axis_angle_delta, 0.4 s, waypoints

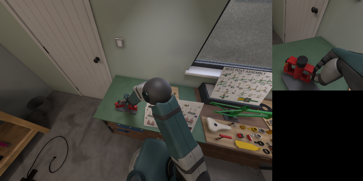R 367 496 105, -17 26 -95, 84 54 0, 3, tips 15 34 124, 16 58 126, 7 45 62. Base. Head 25 52. Camera 8 205 858, 56 26 -79, 42 -91 0

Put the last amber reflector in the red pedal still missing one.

rotation: -0.39 -0.44 -0.81 0.1; gripper: 1.2; thumb: 0.0 -0.7 0.0; index: -0.1 0.8 0.0; middle: 0.0 0.0 0.2
base: 0.0 0.0 0.0
